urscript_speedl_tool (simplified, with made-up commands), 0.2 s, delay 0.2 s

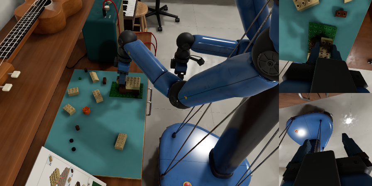R 200 769 761, 0 100 0, 8 0 100, 94. L -73 735 727, -14 99 1, 8 0 100, 34. Base. Camera 1510, 1 76 65, 100 -1 0

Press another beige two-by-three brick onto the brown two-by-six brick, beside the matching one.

right: speedl(in_tool([0.000, 0.000, 0.000, 0.00, 0.00, 0.00]), a=5)
right: rq_move(0)
left: speedl(in_tool([0.000, 0.000, 0.000, 0.00, 0.00, 0.00]), a=5)
left: rq_move(132)
set_base([0.000, 0.000, 0.00])
